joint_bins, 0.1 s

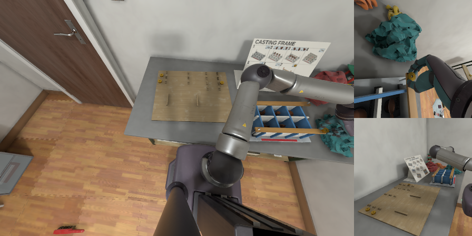R joints 15 71 -86 82 58 54 22, 317 -544 117, 1 1 -100, -40 -92 -1, 20, tips 16 30 124, 25 64 125, 7 66 125, -10 42 56, -22 42 51. Torso joints 606. Base. Camera 5 160 671, 44 6 -90, 14 -99 0

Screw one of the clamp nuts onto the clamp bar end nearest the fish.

140 135 123 104 122 162 174 14 128 128 128 128 128 128 128 128 128 128 128 128 128 128 128 129 128 128 128
